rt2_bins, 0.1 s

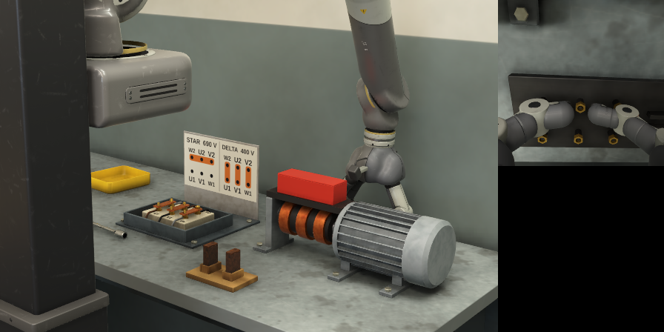R 660 -96 26, 0 4 -100, -1 100 4, 13, tips 0 -19 158, 30 123 159, 0 17 160, -30 125 157. Base. Camera -714 -910 573, 74 62 -26, 64 -77 1

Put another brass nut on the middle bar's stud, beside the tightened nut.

0 128 128 128 128 128 128 243 128 131 128 128 128 128 128 124 128 128 128 128 128 128 128
